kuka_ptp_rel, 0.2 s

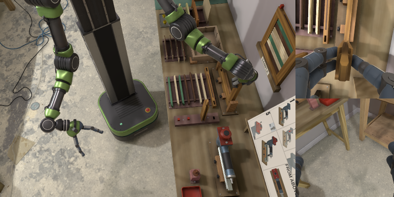R joints 43 5 74 62 -106 7, 516 -347 186, 74 37 -56, 41 -91 -6, 126, tips 0 -75 146, 12 74 147, -12 74 147. L joints 18 42 49 -37 -75 -132, 651 487 267, -24 6 -97, 41 91 -4, 14, tips 0 15 144, 12 -16 146, -12 -16 146. Torso joints 841. Base. Camera 1074 -216 1395, -46 18 -87, 48 88 -7

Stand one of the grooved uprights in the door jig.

L: PTP_REL {A1 -0.03, A2 0.52, A3 -1.20, A4 -0.12, A5 0.52, A6 0.44}
L: GRIP(0.0)
